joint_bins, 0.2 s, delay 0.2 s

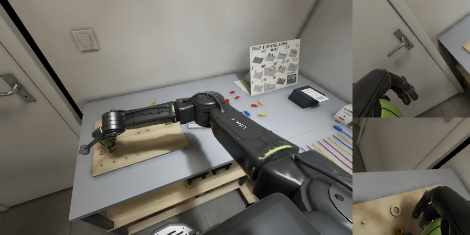R joints 77 8 -94 82 50 -55 49, 518 109 50, 0 0 -100, 80 59 0, 13, tips 18 27 106, 17 67 108, 6 43 74, -10 40 66, -22 39 59. L joints 124 84 -91 108 88 -85 25, 427 417 342, 0 -1 -100, -100 -1 0, 33, tips 15 -23 124, 24 -70 125, 6 -71 125, -10 -40 66, -21 -39 60. Torso joints 404. Base. Head -23 46. Camera 97 -28 574, 64 -27 -72, -39 -92 0

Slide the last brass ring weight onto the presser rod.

128 128 128 128 128 128 128 33 128 128 128 128 128 128 128 128 128 128 128 128 128 128 128 128 128 128 128 128 128 128 88 128 128 128 128 128 128 128 128 128 128 128 128 128 128 128 128 128 128 128 128 128
